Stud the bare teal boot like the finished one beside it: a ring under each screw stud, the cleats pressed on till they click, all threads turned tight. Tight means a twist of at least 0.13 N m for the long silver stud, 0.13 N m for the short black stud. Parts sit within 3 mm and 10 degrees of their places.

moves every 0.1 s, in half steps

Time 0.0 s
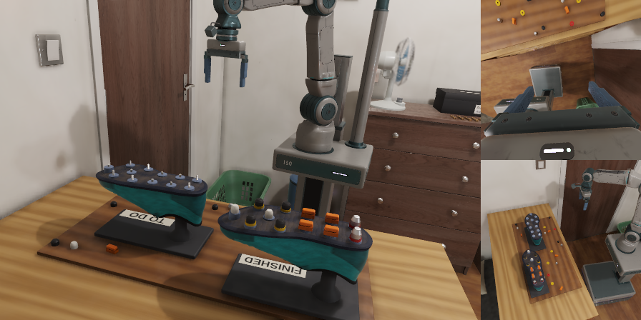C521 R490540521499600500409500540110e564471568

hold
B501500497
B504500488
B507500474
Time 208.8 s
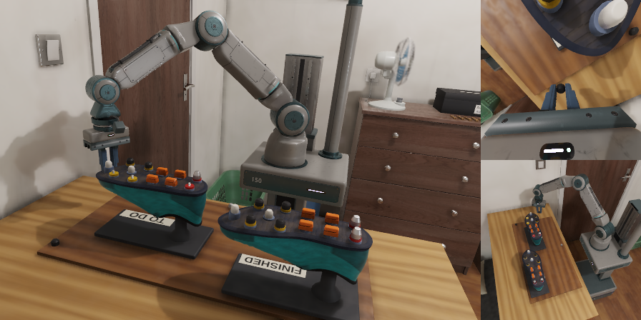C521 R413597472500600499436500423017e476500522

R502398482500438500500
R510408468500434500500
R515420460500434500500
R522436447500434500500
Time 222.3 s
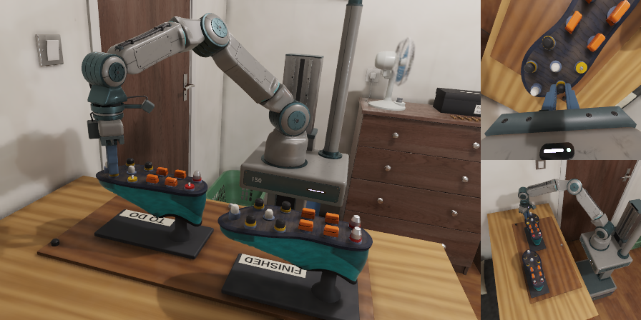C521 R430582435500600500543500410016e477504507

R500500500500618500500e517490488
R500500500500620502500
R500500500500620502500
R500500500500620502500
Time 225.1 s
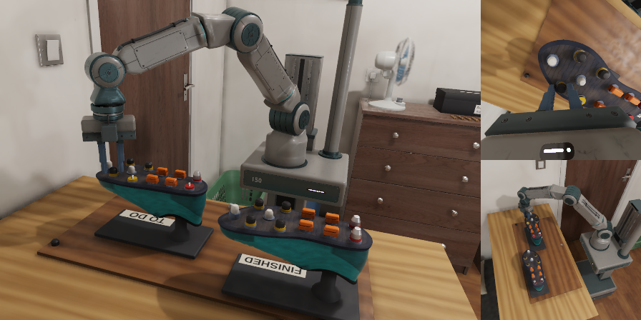C521 R430583435500600500590500543024e499499484

R500500500500380500500
R500500500500380500500
R500500500500380498500
R500500500500380498500
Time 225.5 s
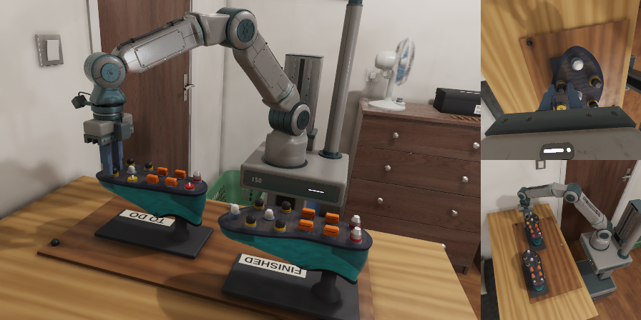C521 R430582435500600500522500597024e496498488

R500500500500380500500
R500500500500378500500
R500500500500378500500e477502527
R500500500500380498500
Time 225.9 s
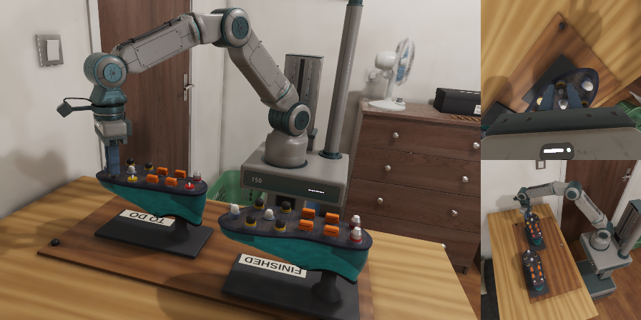C521 R430582435500600500437500578024e492498493

R500500500500380498500
R500500500500380498500
R500500500500380500500
R500500502500380500500
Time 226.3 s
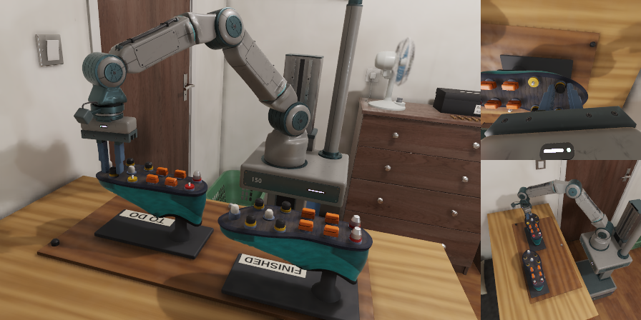C521 R430582435500600500400500500024e487499498

R502500500500380498500
R500500500500380498500
R498500500500380500500
R500500500500380500500
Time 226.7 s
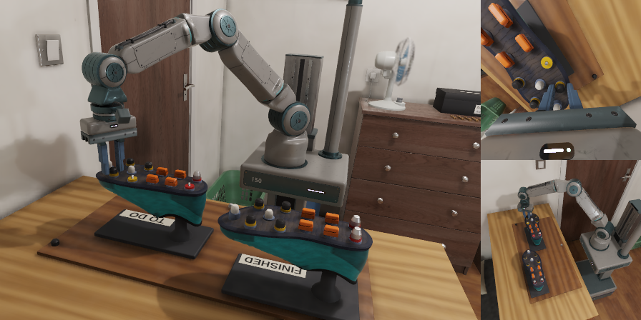C521 R430582435500600500438500422024e483501502

R502500500500380498500
R500500500500380498500e473514526
R500500500500378498500
R500500502500384498500
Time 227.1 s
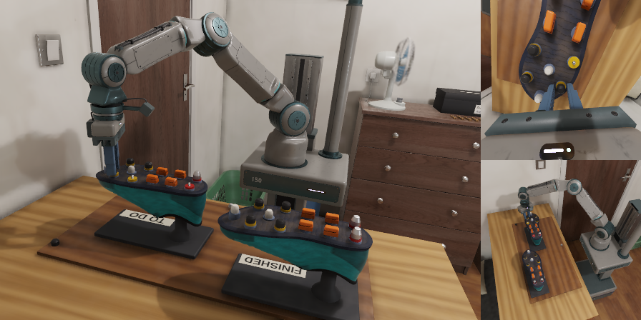C521 R430582435500600501523500403024e478503506

R500500500498412500500
R500500500498446500476
R500500500500474500500
hold
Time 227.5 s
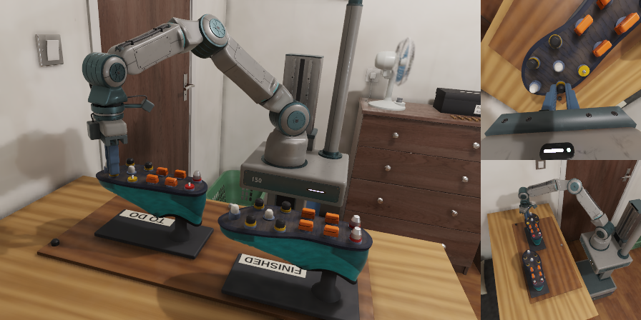C521 R430582435500600500556500417016e476505508

hold
hold
hold
R500500500500550500500
R500500500500600500500
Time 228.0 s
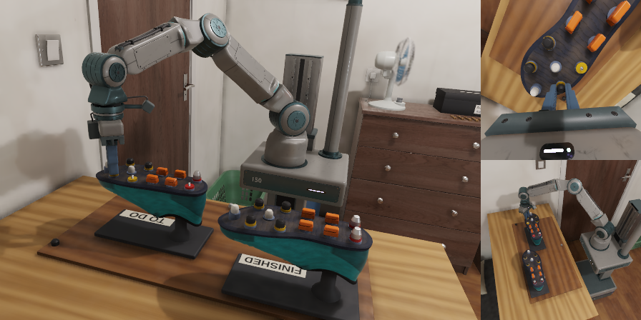C521 R430582435500600499533499406016e477504508

R500500500502620502500
R500500500502620502500
R500500500502620500500
R500500500500620500500
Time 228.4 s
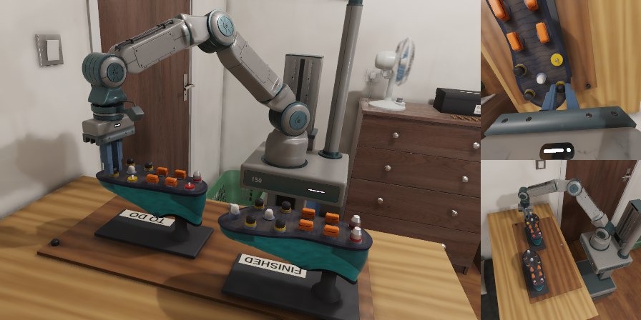C521 R430582435500600500457500410016e482501503

R500500500500620502500
R500500500502620502500
R500500500502620500500e516496482
R500500500500620500500
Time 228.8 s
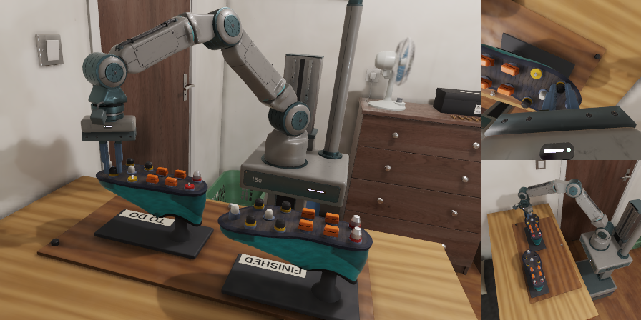C521 R430582435500600500401500488016e486499499

R500500498500622502500
R500500498500622502500
R500500500500620500500
R500500500500620500500
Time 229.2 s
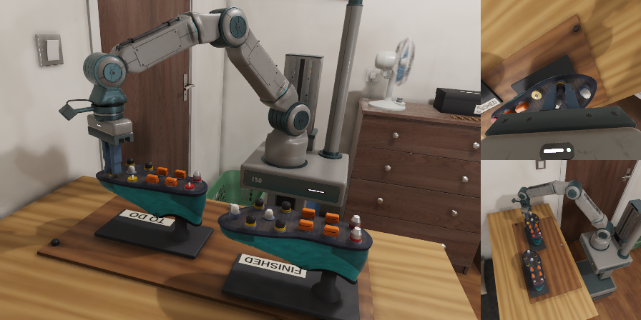C521 R430582435500600500429500571016e490498495

R500500500502620502500
R500500500502620502500
R500500500500620500500
R500500500500620500500
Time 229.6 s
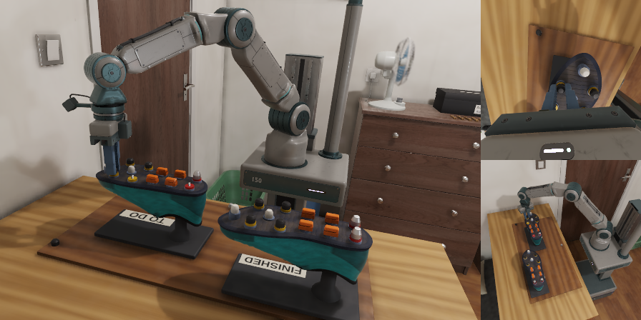C521 R430583435500600500511500599016e495498490

R500500500502622500500e514502482
R500500500502622500500
R500500500502620500500
R500500500502620500500
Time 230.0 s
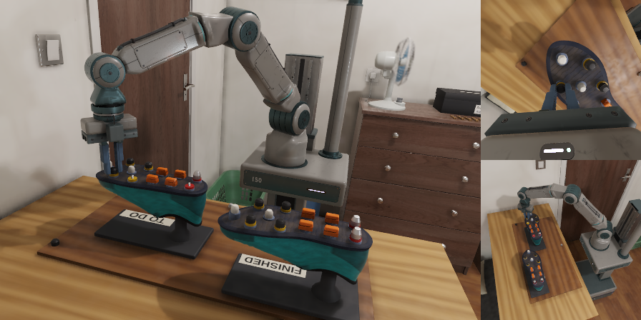C521 R430583435500600500585500553016e498498486

R500500500502620500500
R500500500502614500500
R500500500500588500500
R500500500500548502510
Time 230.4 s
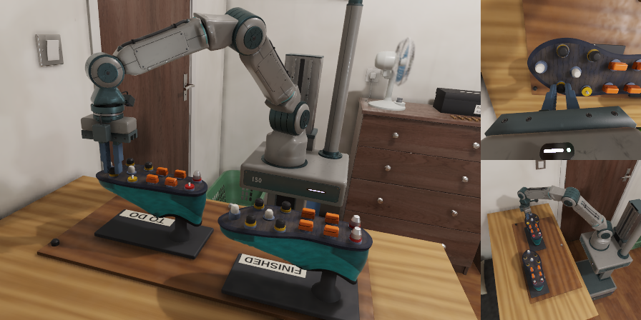C521 R430583435500600500599500483018e501500481

R500500500500476500508
R500500500500414500500
R498500502500386500500
R500498500500380500500
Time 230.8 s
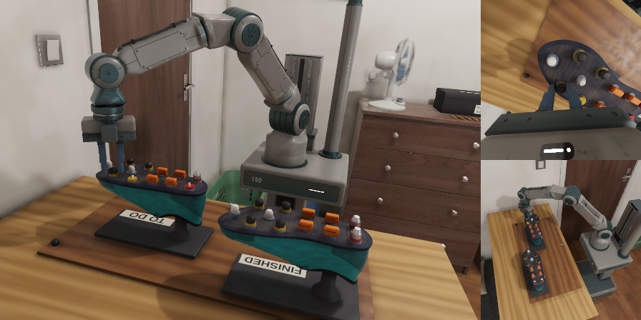C521 R430583435500600500590500543024e500499483

R500498500500378500500
R500500500500378500500
R500502500500380498500
R500500500500380498500e477500527
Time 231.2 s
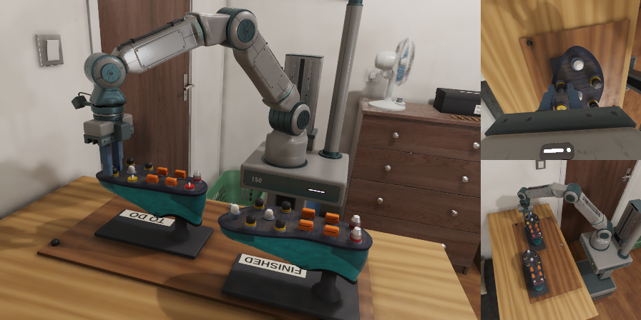C521 R430583435500600500522500597024e496498488

R500500500500380500500
R500498502500380500500
R502500500500380498500
R500500500500380498500
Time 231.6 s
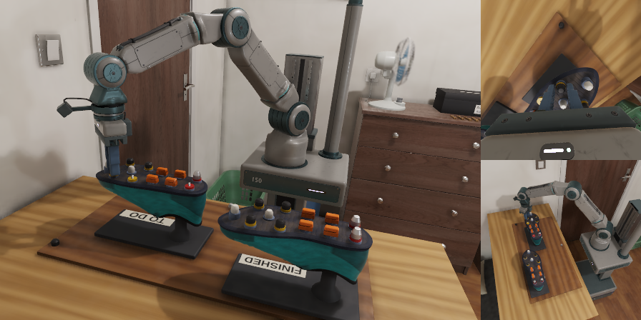C521 R430583435500600500438500578024e492498493

R500500500500380498500
R500500500500380500500
R500500500500380500500
R500500500500378498500
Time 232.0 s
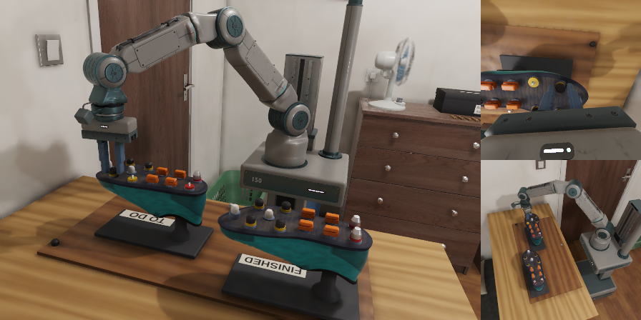C521 R430582435500600500400500500024e488499497

R500500500500378498500e475510525
R500500500500380498500
R500500500500380500500
R502500500500380500500
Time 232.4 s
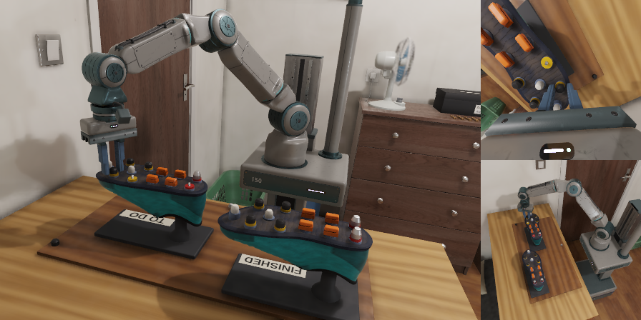C521 R430582435500600500438500421024e483501502

R502502500500380498500
R500500500500380498500
R498500500500380498500
R500500500500384498500
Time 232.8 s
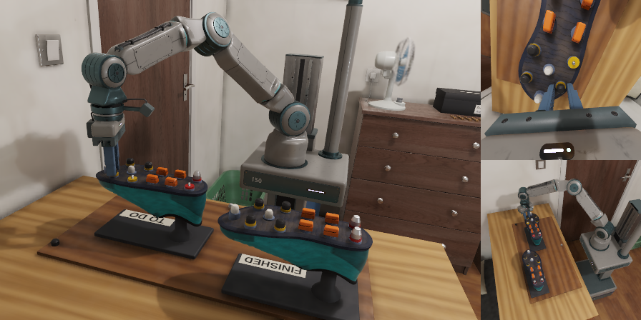C521 R430582435500600501523500403024e479503506

R500500500500412500500
R500500500498446500476
R502500500500474498500
R500500500500492500500
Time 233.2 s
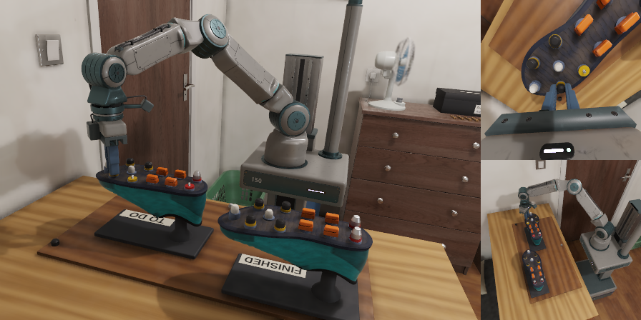C521 R430582435500600500556500417016e477505508

hold
hold
hold
R500500500500550500500e502498498
R500500500500598500500
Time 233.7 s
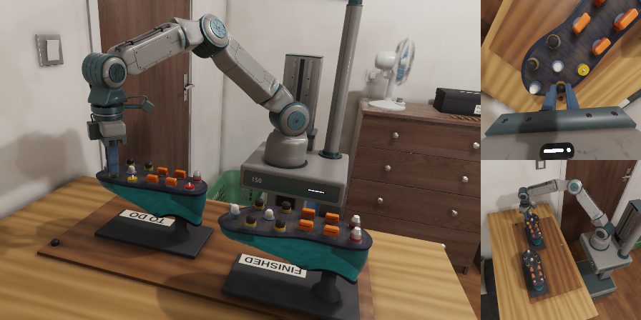C521 R430582435500600500543500410016e477504507

R500500500500618500500
R500500500500620502500
R500500500500620502500
R500500500500618502500
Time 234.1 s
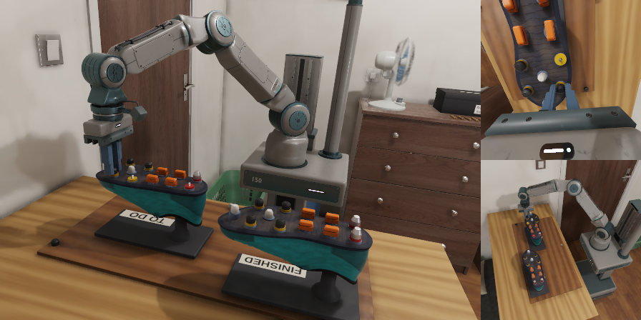C521 R430582435500600500458500409016e481502504

R500500498500618502500
R500500498500620502500
R500500498500620502500
R500500498500618502500
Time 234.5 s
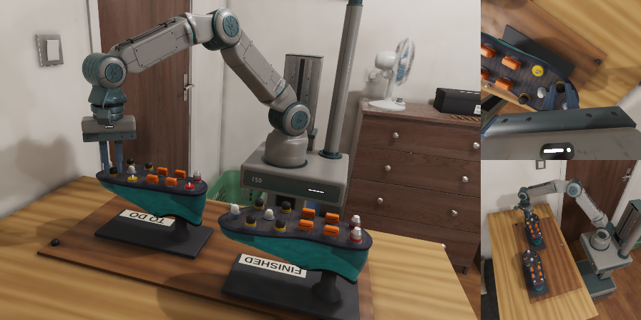C521 R430583435501600500406500465016e486499499

R500500498500618502500
R500500498500620502500
R500500498502620502500
R500500498502618502500e514498482
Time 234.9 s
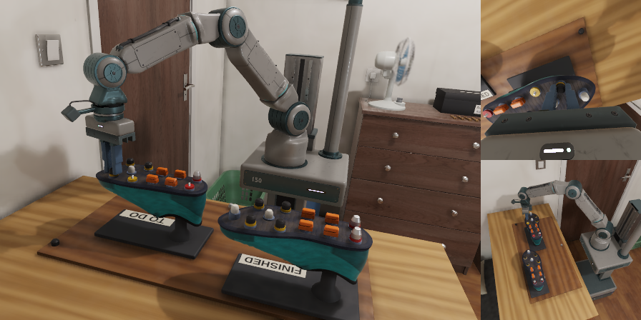C521 R430583435500600500420500560016e490498494

R500500498500618502500
R498500500500620502500
R498500500500620502500
R498500500500620500500
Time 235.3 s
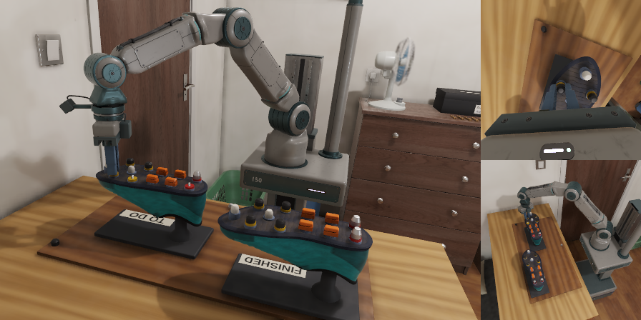C521 R430583435500600500485500599016e494498490

R500500500500620500500
R500500500500618502500
R500500500502618502500
R500500500502612500500
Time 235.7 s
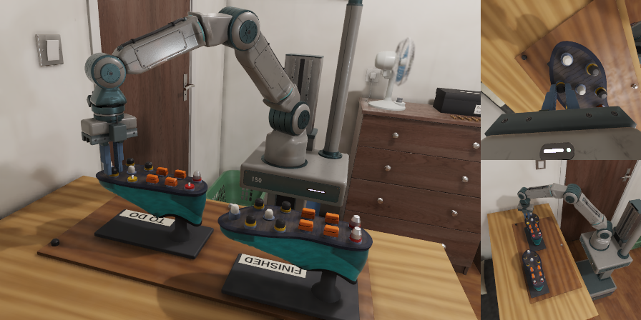C521 R430583435500600500575500567016e498498486

R500500500500572500500
R500500500500528500500
hold
hold
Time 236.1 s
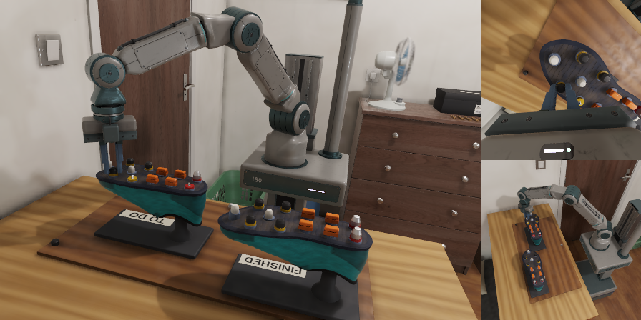C521 R430583435500600500592500540017e499499484

R500500500500502500510
R500500500500502500507
hold
hold
hold
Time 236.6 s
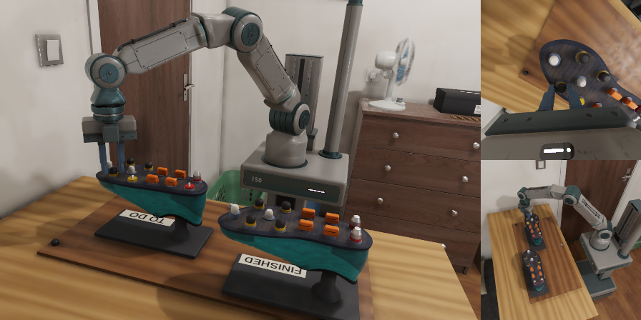C521 R430583435500600500592500539024e499499484

hold
R504478503500484500500
R511458509498466498500
R531450522496452499500
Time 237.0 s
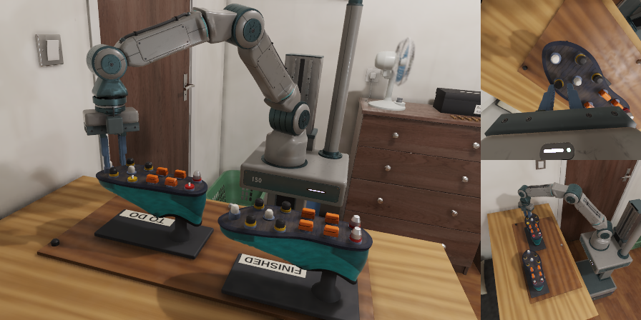C521 R432577436501600499584500554024e500496486

R553454534496440497504
R574462547498428496500
R590476555497420494500
R599494562497412492500
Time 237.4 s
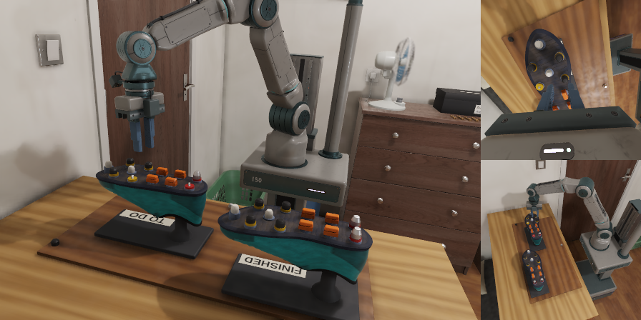C521 R449570447504600498543500590028e510484499

R603512564497408492500
R607532563499404492500
R606548561501402492500
R600564556503402492500
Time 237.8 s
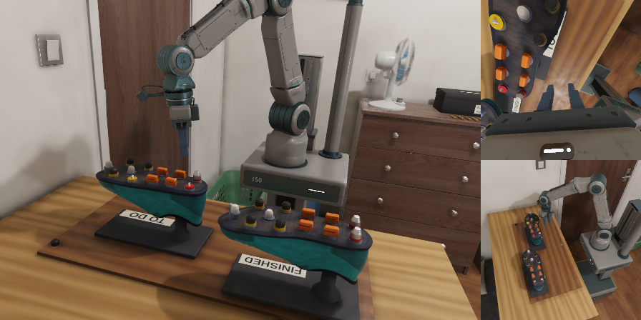C521 R471578461509600503473500596028e520476511

R591574551503404492500
R584582546505406493500
R578586541505406493500
R568588532505410495500
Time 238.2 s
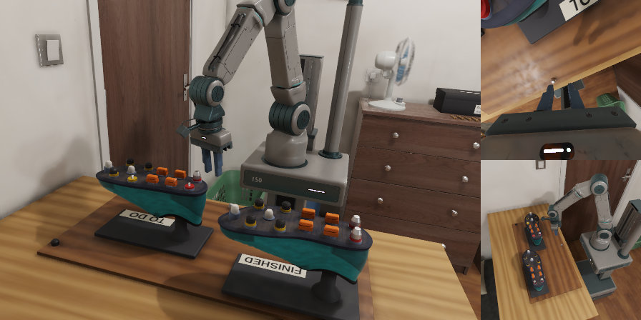C521 R489596470509599513417500555028e523475512

R558588527506416497500e478516472
R547582522506424497500
R538574515506434497500
R530560510504446500500
